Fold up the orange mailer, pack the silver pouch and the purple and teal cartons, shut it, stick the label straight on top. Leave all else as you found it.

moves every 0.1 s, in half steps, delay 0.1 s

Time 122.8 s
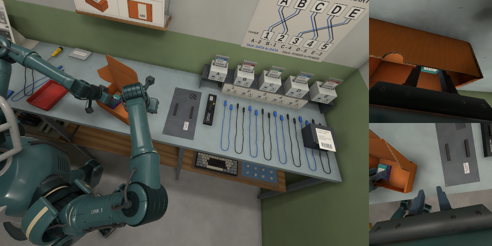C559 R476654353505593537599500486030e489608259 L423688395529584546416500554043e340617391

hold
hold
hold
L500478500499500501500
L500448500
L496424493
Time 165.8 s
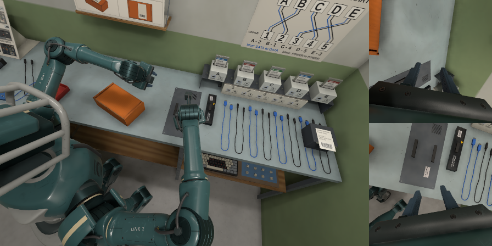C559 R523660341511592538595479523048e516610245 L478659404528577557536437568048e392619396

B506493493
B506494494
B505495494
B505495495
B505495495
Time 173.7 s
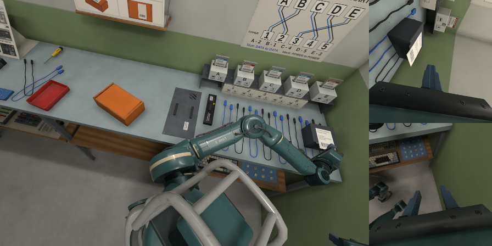C559 R645660238527592529595479475048e594610156 L681659324573510567504401510000e578636322

hold
hold
L500534494500500500524
L501564487
L503570489
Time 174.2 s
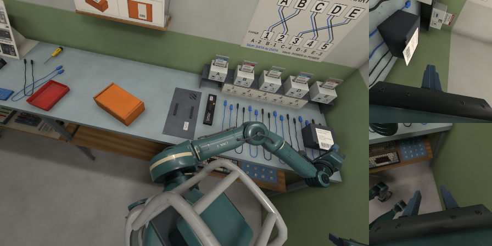C559 R645660238527592529595479475048e594610156 L681664323573507568502400509006e579640320

L504554496
L510540504
L517526511
L523516520
L526510525
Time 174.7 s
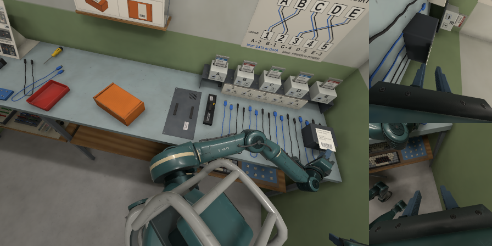C559 R645660238527592529595479475048e594610156 L684675324573507568502400508024e581648317

L526506522
L520502517
L510500510
L503500503
hold
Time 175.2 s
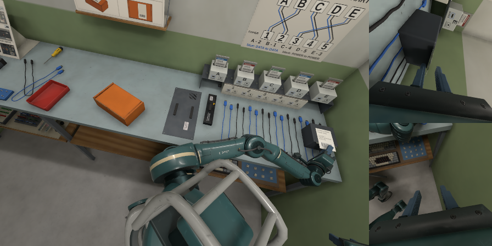C559 R645660238527592529595479475048e594610156 L689676329573507568502400508024e582651315

hold
hold
hold
L499498501
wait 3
L500500500500500500476
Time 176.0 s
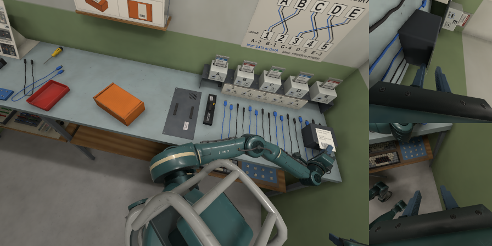C559 R645660238527592529595479475048e594610156 L689676329573507568502400508024e582651315

hold
hold
hold
hold
hold
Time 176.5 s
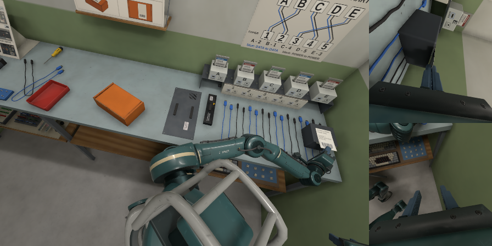C559 R645660238527592529595479475048e594610156 L689676329573507568502400508000e582651315

hold
hold
L500466500
L500432500
L500420497499502501500
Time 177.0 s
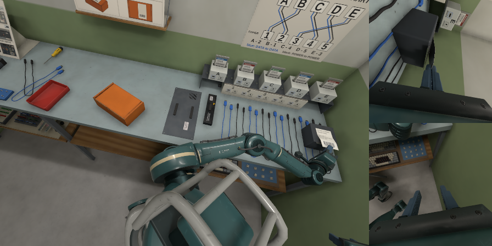C559 R645660238527592529595479475048e594610156 L689669329573507568501400508000e581646316

L500430500499504504500
L497444497497514509500
L491454494496524513500e474440547
L482460493496528516500e462440558
L470462490495528517500
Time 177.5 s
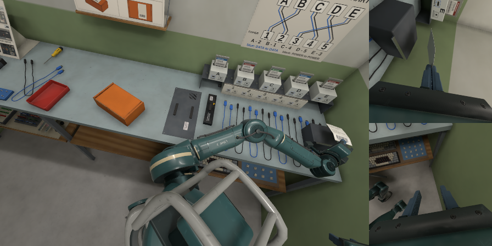C559 R645660238527592529595479475048e594610156 L688655328581514557510401510000e577635323

L459466488495528517500
L450468485495528517500
L440470484493528518500
L431472482492528517500
L419478482493528516500
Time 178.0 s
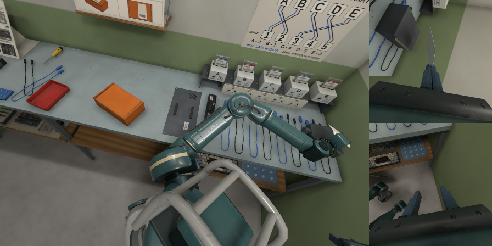C559 R645660238527592529595479475048e594610156 L672645323590532530530405511000e559620344

L411482480495528517500e423472556
L402486480496528518500e418476552
L394490477495528517500e414488550
L385496477493528518500e411500550
L387500479495526517500e416506543
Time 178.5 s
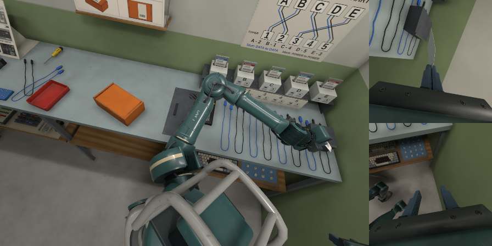C559 R645660238527592529595480475048e594610156 L643641316588547503546412505000e536616359

L429500487497516511500
L477502495
hold
hold
hold
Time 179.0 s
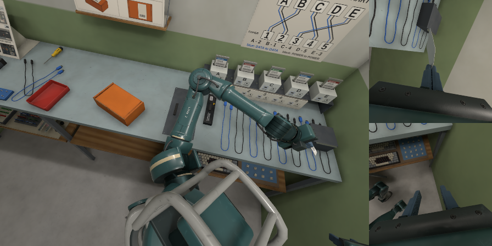C559 R645660238527592529595479475048e594610156 L634641314586551496551414502000e529617363

hold
hold
L501500501
hold
hold
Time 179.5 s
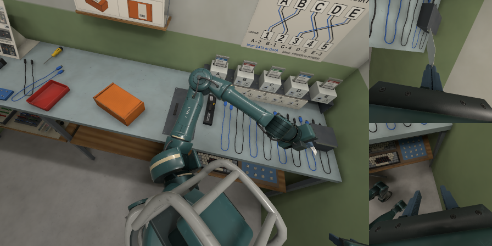C559 R645660238527592529595479475048e594610156 L634641314586551496551414503000e529617362

hold
B499501502
B498503508
L499500501 B496505516
B494507525
